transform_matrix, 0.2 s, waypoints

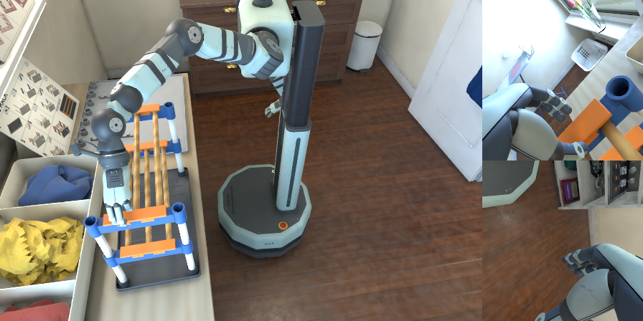R -96 -347 558, -15 -52 -84, 96 12 -25, 81, tips 13 -10 103, 18 89 104, 3 90 105, -11 90 102. L 448 693 1172, 0 2 -100, 11 -99 -2, 38, tips 12 -13 104, 20 -64 105, 5 -64 105, -8 -35 48. Base. Camera 205 1177 1854, -5 -67 -74, -100 7 0
right matrix: -0.235 0.960 -0.151 -0.096 0.844 0.124 -0.522 -0.347 -0.483 -0.250 -0.839 0.558; gripper: 0.081; thumb: 0.013 -0.010 0.103; index: 0.018 0.089 0.104; middle: 0.003 0.090 0.105; ring: -0.011 0.090 0.102
left matrix: 0.993 0.115 0.003 0.448 0.115 -0.993 0.018 0.693 0.005 -0.017 -1.000 1.172; gripper: 0.038; thumb: 0.012 -0.013 0.104; index: 0.020 -0.064 0.105; middle: 0.005 -0.064 0.105; ring: -0.008 -0.035 0.048
base: 0.000 0.000 0.000

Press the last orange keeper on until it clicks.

right matrix: -0.235 0.960 -0.151 -0.096 0.844 0.124 -0.522 -0.347 -0.482 -0.250 -0.840 0.558
left matrix: 0.993 0.115 -0.005 0.434 0.115 -0.993 0.012 0.690 -0.004 -0.012 -1.000 1.177; gripper: 0.041; thumb: 0.013 -0.012 0.104; index: 0.020 -0.066 0.105; middle: 0.005 -0.067 0.106; ring: -0.008 -0.034 0.053
